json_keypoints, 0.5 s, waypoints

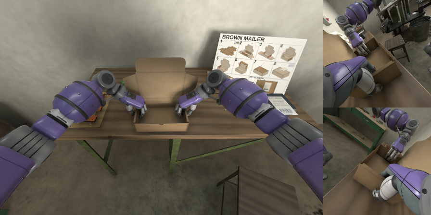R 551 -112 821, -1 1 -100, -3 100 1, 5, tips 15 40 123, 21 59 124, 4 59 124, -13 59 121. L 544 113 827, 0 0 -100, -2 100 0, 5, tips 16 -35 124, 21 -54 124, 3 -54 125, -13 -55 122. Base. Head 0 48. Camera 166 0 1306, 67 0 -74, 0 -100 0
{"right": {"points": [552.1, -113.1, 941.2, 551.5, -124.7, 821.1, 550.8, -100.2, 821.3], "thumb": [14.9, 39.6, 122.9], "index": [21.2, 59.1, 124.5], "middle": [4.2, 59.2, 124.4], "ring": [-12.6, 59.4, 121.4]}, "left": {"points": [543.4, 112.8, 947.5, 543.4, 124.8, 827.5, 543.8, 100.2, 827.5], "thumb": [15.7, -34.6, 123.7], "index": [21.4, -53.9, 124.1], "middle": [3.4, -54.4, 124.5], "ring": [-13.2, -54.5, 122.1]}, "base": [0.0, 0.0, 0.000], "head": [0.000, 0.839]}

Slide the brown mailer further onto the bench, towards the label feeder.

{"right": {"points": [555.7, -112.9, 941.2, 555.4, -122.5, 821.2, 554.9, -102.5, 821.2], "thumb": [15.8, 49.4, 119.8], "index": [20.5, 52.0, 121.5], "middle": [4.6, 52.6, 121.4], "ring": [-12.3, 57.3, 120.0]}, "left": {"points": [547.2, 114.7, 945.5, 547.3, 124.5, 825.5, 547.8, 104.5, 825.5], "thumb": [17.1, -49.7, 118.6], "index": [20.8, -47.2, 121.5], "middle": [4.7, -49.9, 122.5], "ring": [-12.7, -51.8, 121.1]}, "base": [0.6, -0.1, -0.001], "head": [0.000, 0.837]}
